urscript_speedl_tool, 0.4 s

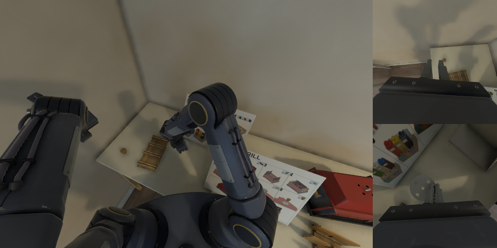R -4 680 376, 33 94 11, 32 0 -95, 2. L -367 372 262, -52 79 34, 55 0 83, 17. Base. Camera 789, 0 77 63, 100 0 0

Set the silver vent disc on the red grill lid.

speedl(in_tool([0.189, 0.030, -0.051, -0.28, -0.04, 0.87]), a=5) # right
rq_move(255) # right
speedl(in_tool([0.000, 0.001, -0.001, 0.00, 0.00, 0.00]), a=5) # left
rq_move(215) # left
set_base([0.000, 0.000, 0.000])
